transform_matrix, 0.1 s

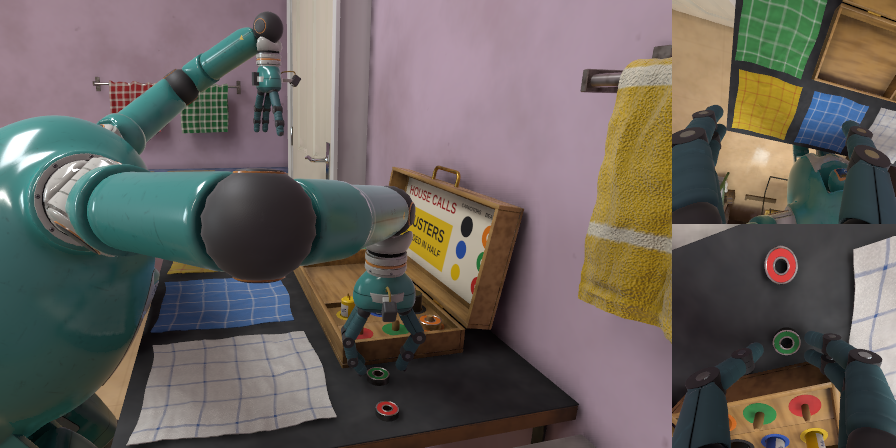R 431 -366 33, 0 1 -100, -91 41 0, 45, tips 0 -32 146, 12 30 147, -12 31 147. L 468 241 347, 0 0 -100, 0 -100 0, 126, tips 0 75 145, 12 -74 147, -12 -74 147. Base. Camera 80 -899 413, 44 86 -25, 89 -45 2
right matrix: -0.410 -0.912 0.002 0.431 -0.912 0.410 0.007 -0.366 -0.007 0.001 -1.000 0.033; gripper: 0.045; thumb: 0.000 -0.032 0.146; index: 0.012 0.030 0.147; middle: -0.012 0.031 0.147
left matrix: 1.000 -0.001 0.000 0.468 -0.001 -1.000 -0.001 0.241 0.000 0.001 -1.000 0.347; gripper: 0.126; thumb: 0.000 0.075 0.145; index: 0.012 -0.074 0.147; middle: -0.012 -0.074 0.147
base: 0.000 0.000 0.000

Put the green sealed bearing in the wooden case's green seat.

right matrix: -0.411 -0.912 0.003 0.431 -0.912 0.411 0.007 -0.366 -0.008 0.000 -1.000 0.024; middle: -0.012 0.030 0.147
base: 0.000 0.000 0.001
